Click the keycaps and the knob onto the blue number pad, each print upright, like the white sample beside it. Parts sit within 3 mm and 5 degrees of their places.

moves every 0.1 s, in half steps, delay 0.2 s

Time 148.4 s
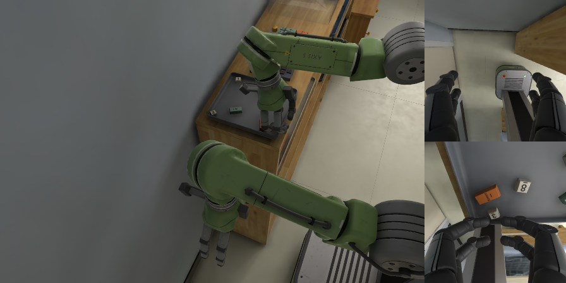C555 R535680387528595486544500590016t518484631i518516630m482516630r482484631e594619381 L496671314500600500543500590126t518574647i518426647m482426647r482574647e566629291

hold
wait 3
R502502500t500506500i500495500m500495500r500505500
R502504498
R504504498i500495500m500495500r500505500
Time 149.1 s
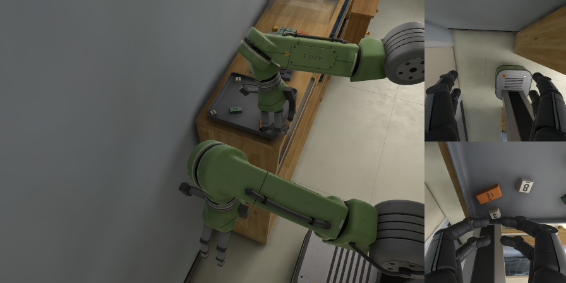C555 R535680387528595486544500590016t518484631i518516630m482516630r482484631e594619381 L496671314500600500543500590126t518574647i518426647m482426647r482574647e566629291

Rt500504500i500495500m500495500r500505500
R504502500i500495500m500495500r500505500
R502504500t500503500i500495500m500495500r500505500
R502506498t500504500i500495500m500495500r500505500
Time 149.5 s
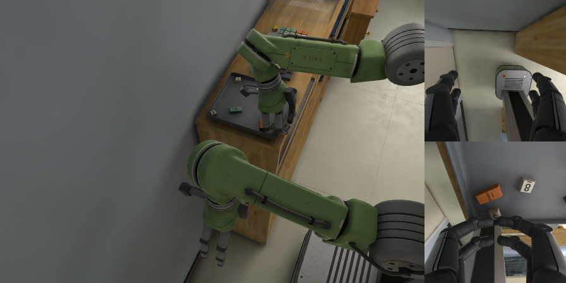C555 R536680386528595486544500590002t518491631i518509630m482509631r482490631e594619381 L496671314500600500543500590126t518574647i518426647m482426647r482574647e566629291

R502506500t500500499i500499499m500499499r500501499
R502506500t500503498i500495497m500495497r500505497
R502506502t500505497i500492495m500492495r500508495
R502504506i500491496m500491495r500509495
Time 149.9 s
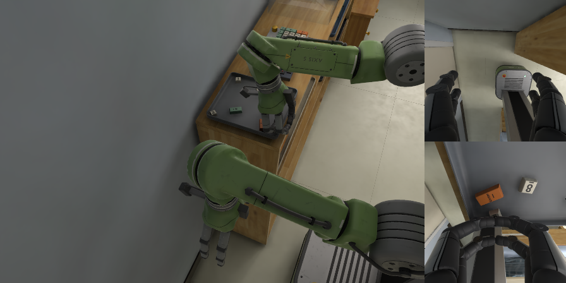C555 R536682386528595486544500590000t518493630i518506630m482506630r482493630e594620381 L496670314500600500543500590126t518574647i518426647m482426647r482574647e566629291

R500504510500498500500
R498504518
R498504522
R500504520
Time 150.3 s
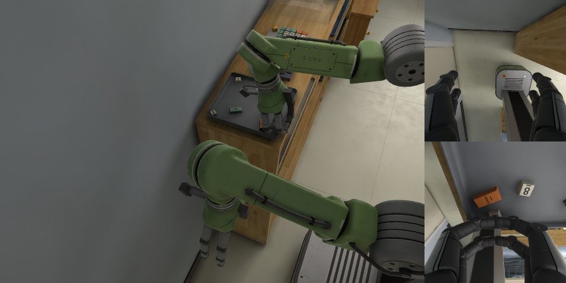C555 R535682388527595487543500590000t518494629i518505629m482505630r482494630e594620382 L496671314500600500543500590126t518574647i518426647m482426647r482574647e566629291

R502504514
R502500506
R502496502
R502490500
